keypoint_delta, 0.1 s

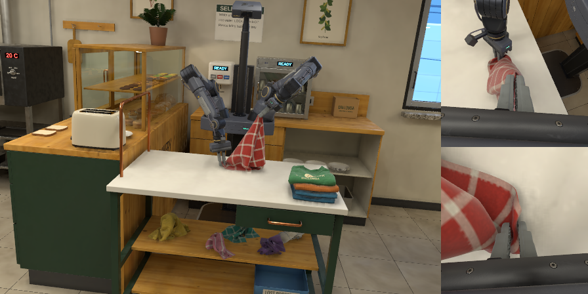R 49 657 2036, 17 98 -9, -94 13 -32, 11. L 238 367 2007, -59 74 32, 48 0 88, 3. Base. Camera 1452, 2 27 96, 100 -6 0

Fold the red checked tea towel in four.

R503502501497500499506499502 L500500500502500504498500496 B500500500
